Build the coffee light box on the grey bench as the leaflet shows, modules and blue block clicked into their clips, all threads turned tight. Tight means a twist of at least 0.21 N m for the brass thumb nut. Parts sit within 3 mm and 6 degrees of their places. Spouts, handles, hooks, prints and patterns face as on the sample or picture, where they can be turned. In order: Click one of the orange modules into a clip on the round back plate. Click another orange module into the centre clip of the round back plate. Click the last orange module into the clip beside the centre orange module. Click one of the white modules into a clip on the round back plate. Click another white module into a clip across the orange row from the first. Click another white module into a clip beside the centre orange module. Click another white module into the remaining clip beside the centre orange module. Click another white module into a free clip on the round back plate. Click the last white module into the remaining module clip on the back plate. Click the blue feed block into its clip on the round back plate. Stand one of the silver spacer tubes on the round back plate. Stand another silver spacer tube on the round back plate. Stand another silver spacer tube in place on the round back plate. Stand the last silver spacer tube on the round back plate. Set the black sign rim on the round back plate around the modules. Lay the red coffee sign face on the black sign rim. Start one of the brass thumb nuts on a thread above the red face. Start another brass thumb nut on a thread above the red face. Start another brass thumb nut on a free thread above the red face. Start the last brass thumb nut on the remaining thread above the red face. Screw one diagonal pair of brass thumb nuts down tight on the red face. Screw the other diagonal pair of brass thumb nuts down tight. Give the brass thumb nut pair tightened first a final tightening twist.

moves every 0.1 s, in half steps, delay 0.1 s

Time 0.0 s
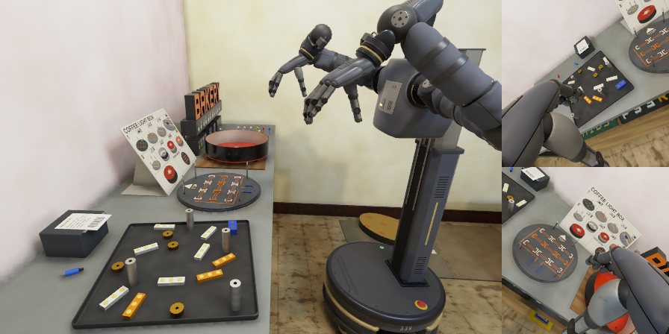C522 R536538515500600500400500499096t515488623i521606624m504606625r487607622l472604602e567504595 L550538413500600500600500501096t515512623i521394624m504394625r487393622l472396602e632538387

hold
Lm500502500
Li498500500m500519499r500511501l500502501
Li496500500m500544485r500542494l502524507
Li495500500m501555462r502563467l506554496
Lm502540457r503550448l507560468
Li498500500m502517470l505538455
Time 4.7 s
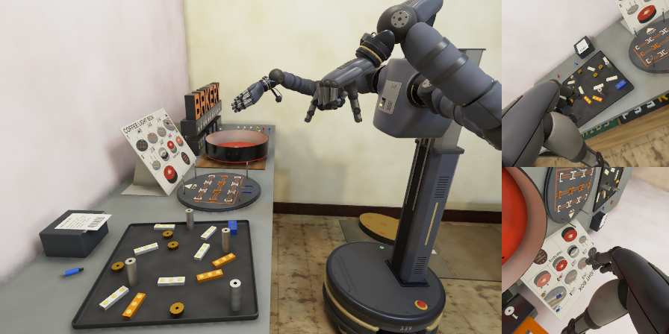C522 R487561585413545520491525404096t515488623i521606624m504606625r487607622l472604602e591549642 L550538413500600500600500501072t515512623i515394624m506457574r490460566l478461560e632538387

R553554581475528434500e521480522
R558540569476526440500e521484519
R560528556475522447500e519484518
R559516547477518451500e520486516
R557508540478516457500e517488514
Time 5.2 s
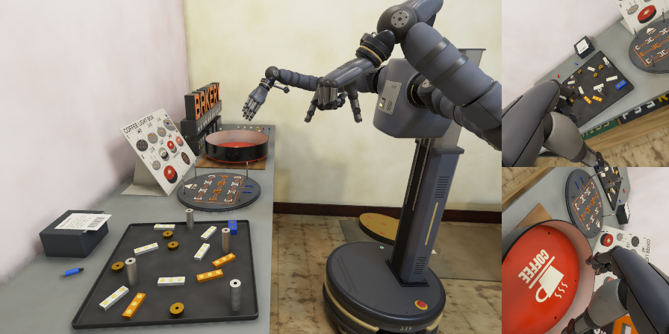C522 R505575605458588520478511403096t515488623i521606624m504606625r487607622l472604602e598545648 L550538413500600500600500501072t515512623i515394624m506457574r490460566l478461560e632538387

R553502532479514463500e517488514
R548496526481512467500
R541492522484508472500
R533492516487506477500
R527494514489506481500
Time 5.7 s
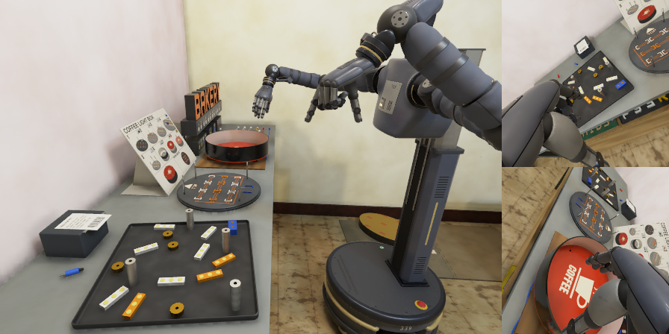C522 R519575612490599506470502405096t515488623i521606624m504606625r487607622l472604602e602542651 L550538413500600500600500501072t515512623i515394624m506457574r490460566l478461560e632538387

R521494509491504485500
R515494507495502491500
R508496503497502495500
hold
hold
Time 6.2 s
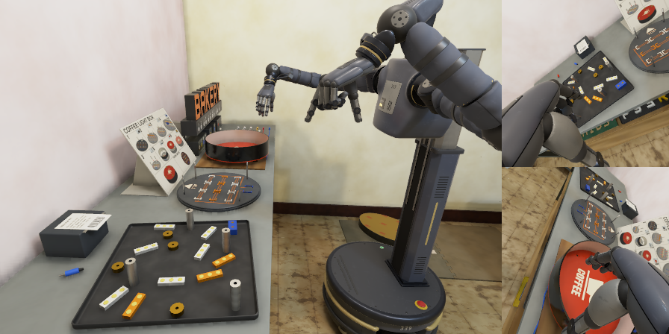C522 R524573614500600500466500406096t515488623i521606624m504606625r487607622l472604602e604541652 L550538413500600500600500501072t515512623i515394624m506457574r490460566l478461560e632538387

R507502498490498503500 L499510504500504500500t500495501i500504501
R514506496478498508500 L498524509500512500500t500488501i500511501
R523510493459500516500e557510525 L498546516500522500500t500487501i500512501e562444490
R530514491448500520500 L496566525499530502500t500487500i500513500e580396492
R528510494456500516500 L494584533500540503500t500488500i500513500e551418500
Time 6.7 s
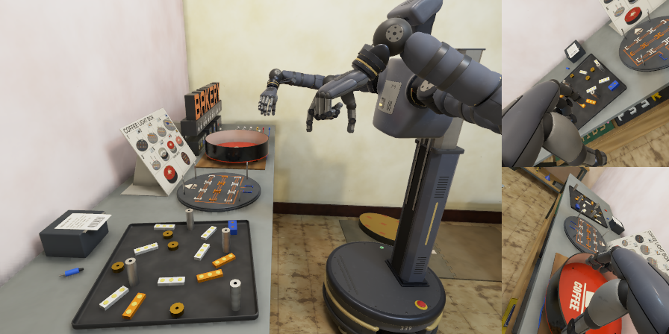C522 R527575611492597477468476408096t515488623i521606624m504606625r487607622l472604602e611543655 L549546415500600499599499489053t515500624i515407625m506457574r490460566l478461560e639533386

R518508497470500509500 L491602537502546501500t500487500i500513500e514476501
R505506497483500505500 L485612534502548501500t500487500i500513500
L485614534502550501500t500489500i500512500
L489610537503550502500t500491500i500510500
L491606537502548501500t500492500i500504500
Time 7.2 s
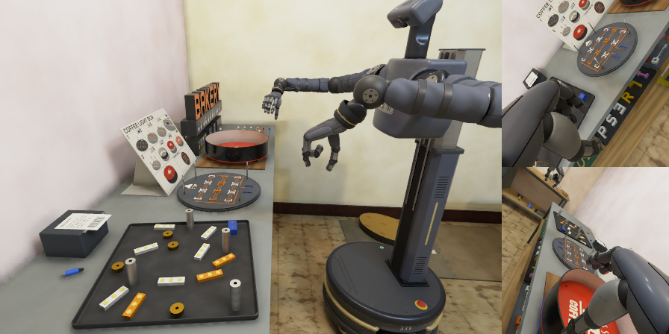C522 R530576610485590459471456415096t515488623i521606624m504606625r487607622l472604602e619545658 L546575426499600500585501447024t515481624i516427625m506457574r490460566l478461560e642529386

L494594533500542500500t500498500i500503500
L493578528502536501500t500497500
L496554518502526501500t501489497i501513497m500500499r500500499l500499499
L497530510499514502500t500498500i499501500m500499500r500501500
L499512504499506502500t501486496i501513496m500500499r500500498
